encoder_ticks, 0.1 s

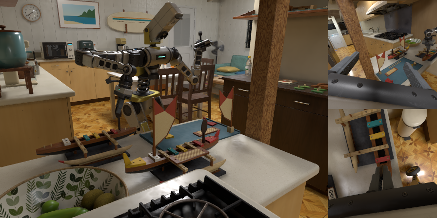R joints 77 112 -88 126 72 -91 -53, 212 -524 923, -13 -32 -94, -93 37 0, 5. L joints 19 39 45 138 -68 84 -27, 310 239 1211, 57 -82 -7, -77 -50 -38, 110. Torso joints 397. Base. Camera 1042 -1322 1276, -54 79 -29, 82 57 0
2925,3324,1052,3476,2871,1008,1444,5,2264,2487,2565,3619,1270,3009,1739,110,397,0,0,2048

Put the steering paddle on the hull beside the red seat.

2924,3322,1051,3477,2870,1009,1448,0,2264,2487,2565,3619,1270,3009,1739,110,397,0,0,2048
